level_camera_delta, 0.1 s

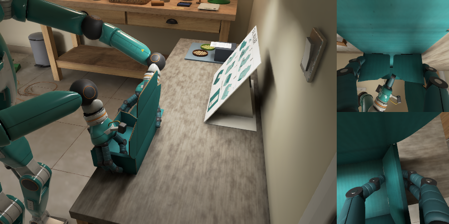R -131 561 540, 36 91 -21, -35 -8 -94, 28, tips 0 -25 146, 12 20 146, -12 20 146. L -91 547 743, -23 62 -75, 96 0 -30, 126, tips 0 71 146, 12 -68 148, -12 -77 144. Base. Camera 1383, 1 57 82, 100 -2 0

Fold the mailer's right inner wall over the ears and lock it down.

R501501497504494506496t500500499i500495500m500496500 L499502499500500500487t500499501i500499500m500503503 B500500500
